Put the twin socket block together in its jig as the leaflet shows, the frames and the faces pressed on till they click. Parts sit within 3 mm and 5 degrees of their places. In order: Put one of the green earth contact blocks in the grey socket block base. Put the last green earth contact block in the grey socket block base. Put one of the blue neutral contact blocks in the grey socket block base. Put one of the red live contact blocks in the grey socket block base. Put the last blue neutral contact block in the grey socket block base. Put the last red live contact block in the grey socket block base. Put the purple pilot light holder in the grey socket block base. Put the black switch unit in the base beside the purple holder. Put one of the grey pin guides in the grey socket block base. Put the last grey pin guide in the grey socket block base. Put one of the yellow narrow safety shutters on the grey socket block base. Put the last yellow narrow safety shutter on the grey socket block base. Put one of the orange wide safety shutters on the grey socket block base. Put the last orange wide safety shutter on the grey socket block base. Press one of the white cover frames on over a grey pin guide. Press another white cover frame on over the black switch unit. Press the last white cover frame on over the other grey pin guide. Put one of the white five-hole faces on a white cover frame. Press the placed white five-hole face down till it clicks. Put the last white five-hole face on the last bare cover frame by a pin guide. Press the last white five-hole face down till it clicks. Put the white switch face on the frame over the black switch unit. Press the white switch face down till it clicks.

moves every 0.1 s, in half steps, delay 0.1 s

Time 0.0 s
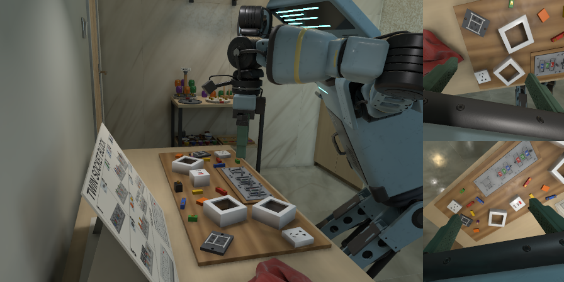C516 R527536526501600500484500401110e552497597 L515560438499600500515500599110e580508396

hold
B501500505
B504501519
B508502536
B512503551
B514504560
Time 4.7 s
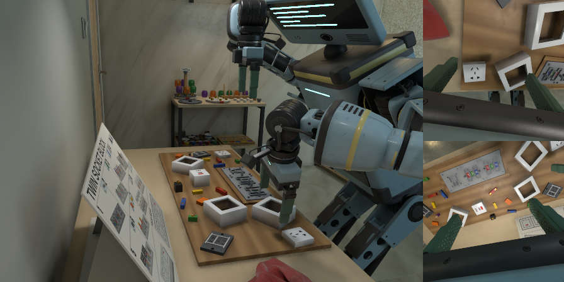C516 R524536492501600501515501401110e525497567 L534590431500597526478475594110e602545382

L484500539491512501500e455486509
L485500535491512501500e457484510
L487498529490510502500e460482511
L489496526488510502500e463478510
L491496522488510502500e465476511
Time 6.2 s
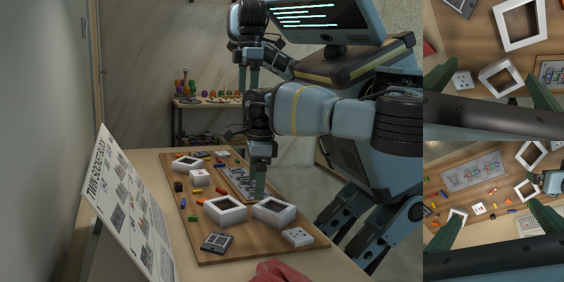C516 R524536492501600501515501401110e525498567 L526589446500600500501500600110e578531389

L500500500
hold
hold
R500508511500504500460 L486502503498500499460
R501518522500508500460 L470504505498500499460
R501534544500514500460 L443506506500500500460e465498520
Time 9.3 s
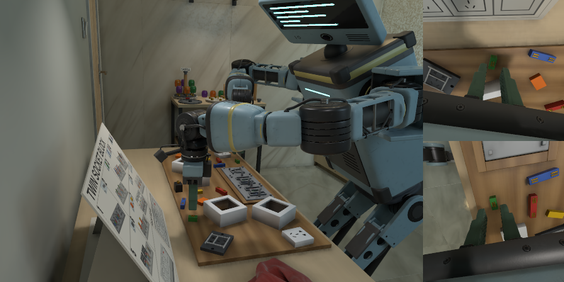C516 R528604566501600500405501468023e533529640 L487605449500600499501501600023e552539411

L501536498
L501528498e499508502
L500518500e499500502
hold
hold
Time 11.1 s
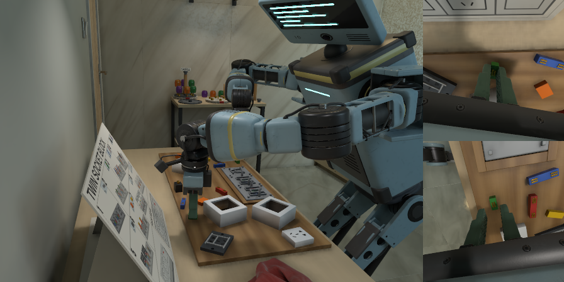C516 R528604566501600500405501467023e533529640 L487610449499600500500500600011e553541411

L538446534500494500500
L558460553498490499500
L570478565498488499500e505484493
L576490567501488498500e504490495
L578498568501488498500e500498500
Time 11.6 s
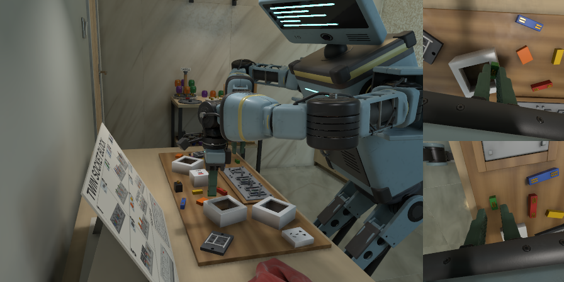C516 R528604566501600500405501467023e533529640 L501599462499600500492500600011e555536408

L579502571501488498500e492502509
L579502571500488500500
L577502570500486500500
L575506569501488498500
L570512565501490498500
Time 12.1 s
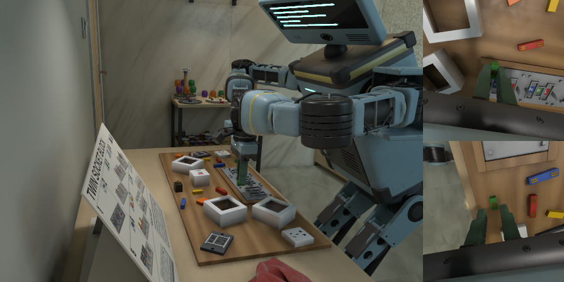C516 R528604566501600500405501467023e533529640 L523599482499600500480500598011e553536410

L556520552500492500500
L538532534500494500500e486516522
L521534518e493514512
L506526507
L502516501
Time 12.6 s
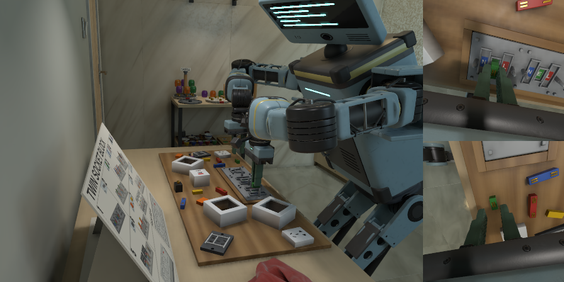C516 R528604566501600500405501467023e533529640 L534606492500600500474500597011e548540417

hold
hold
hold
L497502501502500501500
L497506503
L497508501
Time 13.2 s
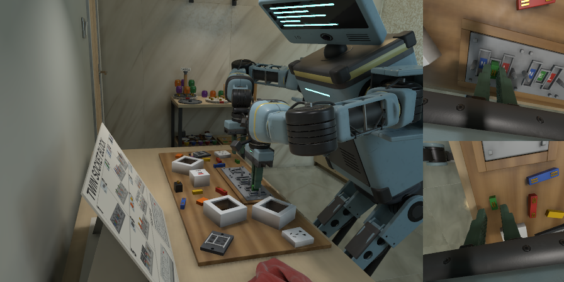C516 R528604566501600500405501467023e533529640 L534608493499600501474499597011e548542417

L500508500
L500510500
L500510500
hold
hold
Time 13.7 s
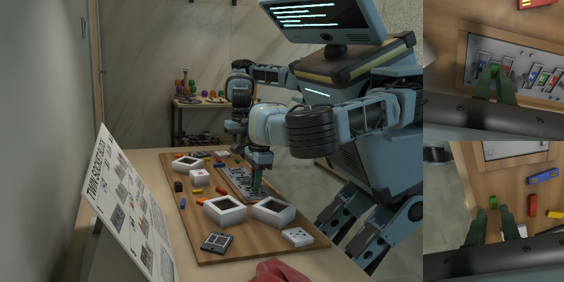C516 R528604566501600500405501467023e533529640 L534610493499600501475499597011e548543417

L500500500
hold
hold
hold
L500500500500500500510
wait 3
R500504500 L500496500
R500514500 L500484500
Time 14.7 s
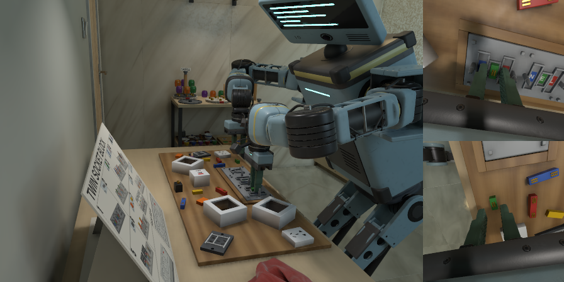C516 R528604566501600500405501467023e533529640 L534610493499600501475499597021e548543417

R500524500 L494472498
R500532500 L481462494500502500500
R500532500 L459460485500506500500
R501524498 L432474471500510500500
R501514498499500502485 L409488463500514500500
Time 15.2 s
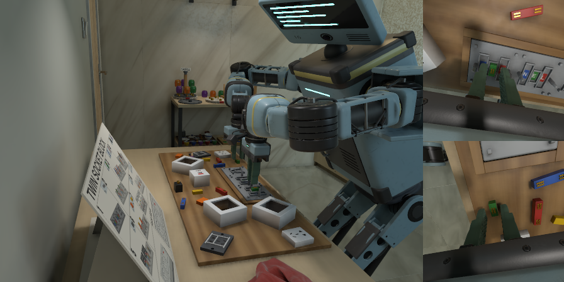C516 R528611566501600500405501468023e533533639 L529602491499600501477499597021e548539416

R500506500 L400498459500516500500e496488505
L399500461500516500536
L397500461500516500500
R500496500500498500500 L400500459500518500500
R500486500500496500496 L402502460499516502500
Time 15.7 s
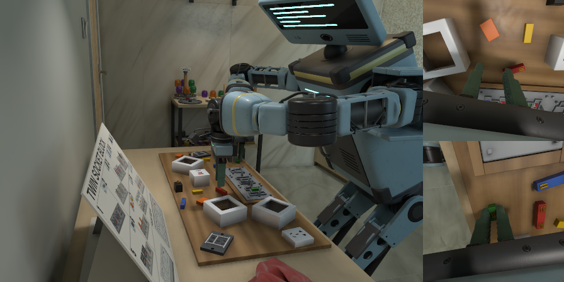C516 R528613566500600500405500468011e532534639 L502601480500600501491499600039e547537418

R501470494500490500504 L410504466499514502500e481500533
R500452480500476500500 L430508475500510500500e481500535
R501446461501458498500 L450512481499506502500
R503456436501444498500e461466440 L471516487499504502500
R504472419500438500500 L485512494
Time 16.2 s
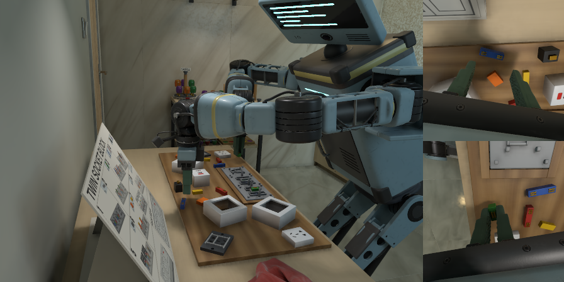C516 R528603562501600500413501450011e530529636 L481602471500600501502499600057e543538426

R505486417500436500500 L494506498
R504496419500434500500
R503500421500434500500
R503500421500434500500e474496419
R505502417498434499500e479498417
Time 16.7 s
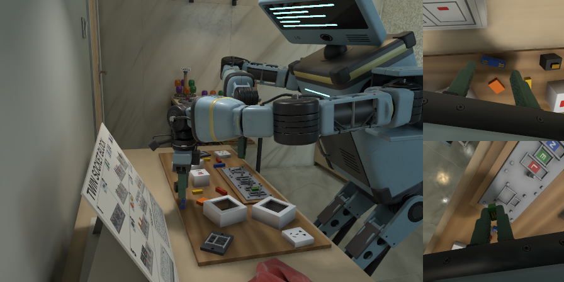C516 R529599540501600501459501409011e519526613 L479604470500600500503500600057e542539427

R504506415498436499500
R503512416500440500500
R503518427500448500500
R504528450500464500500
R501530472497478501500
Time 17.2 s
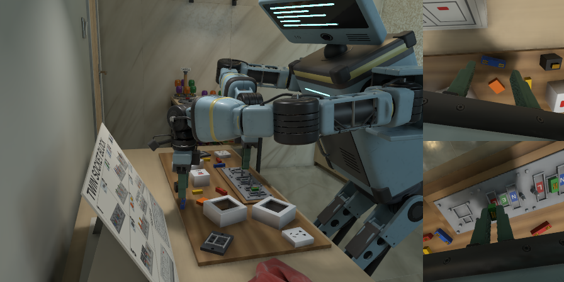C516 R530602517501600501516501401011e514528590 L479604470499600500503500600057e542539427

R499524491
R500516500
hold
R500502500
hold
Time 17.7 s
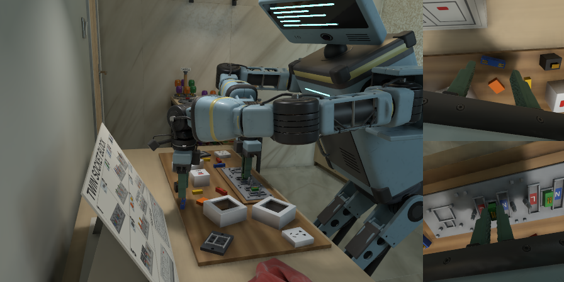C516 R530607514501600500525500403011e514532587 L479604470499600500503500600057e542539427

hold
R499502502
R499506502
R500508500
R500508500
R500510500
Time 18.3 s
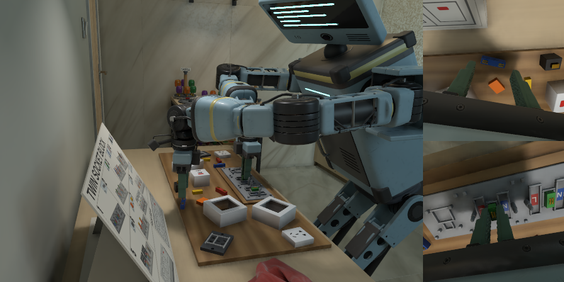C516 R530609514501600500525500403011e514532587 L479604470499600500503500600057e542539427

R500510500
hold
hold
hold
R500500500502500501510
hold
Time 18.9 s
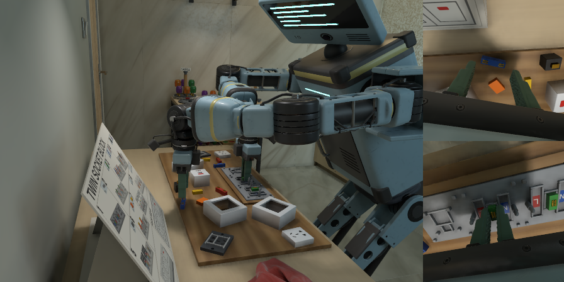C516 R530610514501600500525500403011e514533586 L479604470499600500503500600057e542539427

hold
hold
R500492500 L500506500
R500480500 L500516500
R497468507 L500526500
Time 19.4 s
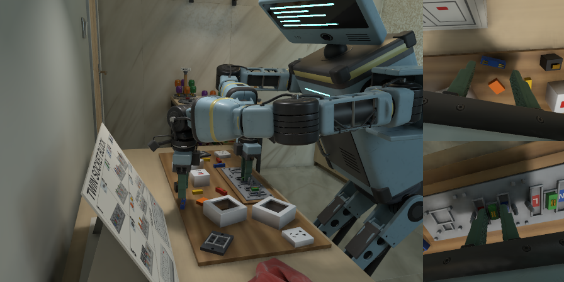C516 R530609514500600501525501403021e514533586 L479605470499600500503500600057e542539427

R492460518 L500534500
R484462543e503468549 L500532500
R472478571 L500522500
R464490589 L500512500500500500484
R461498596 L500506500
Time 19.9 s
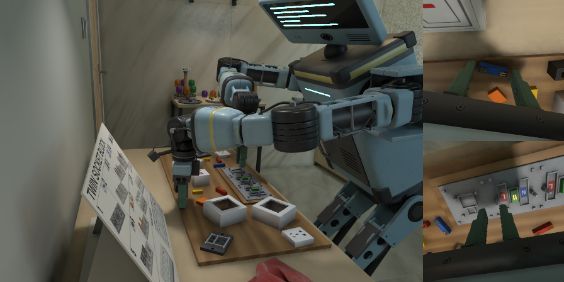C516 R526601526500600501525500403021e515527597 L479612470499600501503499600056e542543428

R460500598500500500534
R460500598e534496595 L500502500498500499493
R460500598e538492588 L500494500
R462502595 L500484500500500500500
R469508583 L508466501502508501500
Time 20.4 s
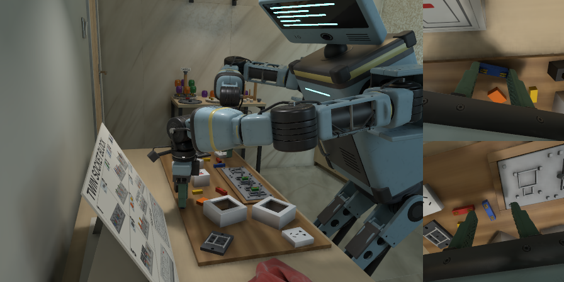C516 R515601553500600500525500403055e523526624 L479612470500600500503500600045e542543428

R475510563 L519446506500520500500
R483512540 L541444511500532500500e510466472
R490512524 L569458521500546500500e519470460
R495510511 L589476527501558498500e525482456
L594488529501564498500e522492464
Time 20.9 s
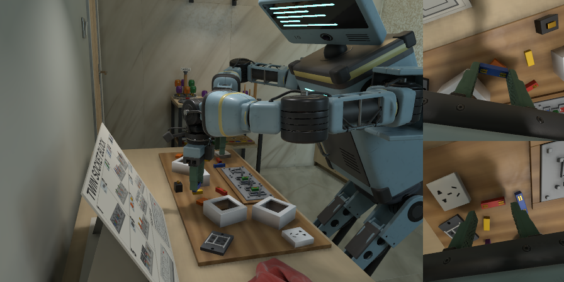C516 R509604566500600500525500403055e531528637 L490600474499600500532500595045e545537421

R500502500 L597498528499566497500e520498469
L597502528499568497500e517498475
L596502530501566498500e515500480
L598502531500564500500e510500487
L596506530500558500500e505500493
